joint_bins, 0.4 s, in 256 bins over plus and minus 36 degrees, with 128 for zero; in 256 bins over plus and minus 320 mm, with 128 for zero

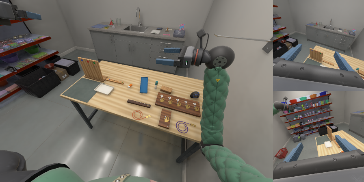R joints 32 15 -9 136 -106 78 -8, 601 -33 538, 30 94 -16, 95 -30 1, 110. L joints 55 111 -36 133 54 -44 -125, 596 579 676, 95 15 -28, 12 -98 -12, 110. Torso joints 772. Camera 138 18 754, 70 11 -70, 16 -99 0

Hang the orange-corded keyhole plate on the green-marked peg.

128 128 128 128 128 128 128 255 120 127 136 125 148 127 115 162 128
